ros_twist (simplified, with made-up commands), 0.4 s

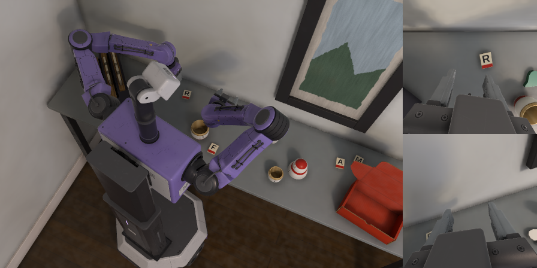R 483 -55 194, 85 17 -50, 12 -98 -13, 67. L 457 229 138, 20 -1 -98, 1 -100 2, 54. Base. Camera -368 -498 1595, 40 27 -88, 59 -81 2

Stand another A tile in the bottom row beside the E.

right_twist: {linear: {x: 0.074, y: -0.214, z: -0.026}, angular: {x: 0.09, y: 0.28, z: -0.54}}
right_gripper: {position: 0.067}
left_twist: {linear: {x: 0.019, y: -0.105, z: -0.148}, angular: {x: 0.01, y: 0.13, z: 0.66}}
left_gripper: {position: 0.054}
cmd_vel: {linear: {x: 0.000, y: 0.000}, angular: {z: 0.000}}
